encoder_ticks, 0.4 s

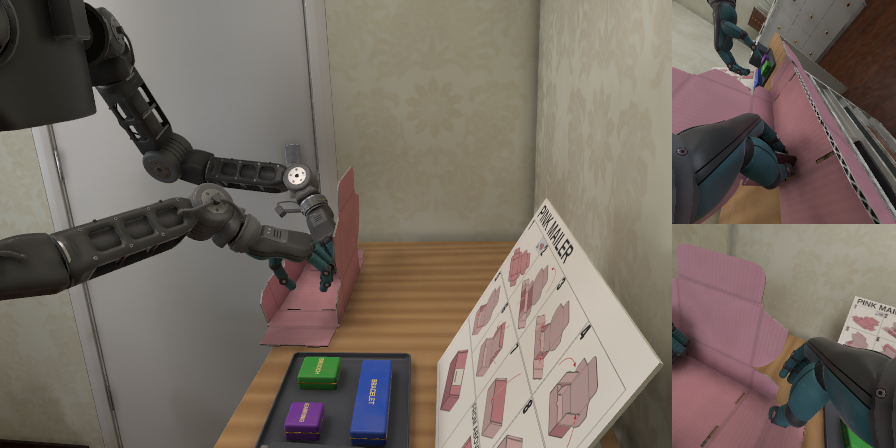R joints 5 33 -46 113 -10 -52 74, 467 -80 917, 22 32 -92, 98 -10 20, 44, tips 15 17 124, 21 76 125, 4 76 125, -12 77 122. L joints 9 27 -24 85 62 -52 -90, 524 183 838, 43 1 -90, -6 100 -1, 0, tips 16 -43 122, 20 -56 124, 4 -55 123, -12 -54 120. Torso joints 659. Base. Camera 535 -976 1283, -1 96 -28, 100 -1 -7
2105,2427,1523,3336,1936,1461,2884,44,15,17,124,21,76,125,4,76,125,-12,77,122,2153,2351,1778,3013,2757,1459,1020,0,16,-43,122,20,-56,124,4,-55,123,-12,-54,120,659,0,0,2048

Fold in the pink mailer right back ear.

2150,2350,1549,3166,2012,1548,2912,44,15,18,124,21,77,125,4,76,125,-12,77,122,2153,2345,1771,2991,2752,1465,1009,0,18,-64,112,20,-43,119,4,-51,121,-12,-53,120,658,0,0,2048
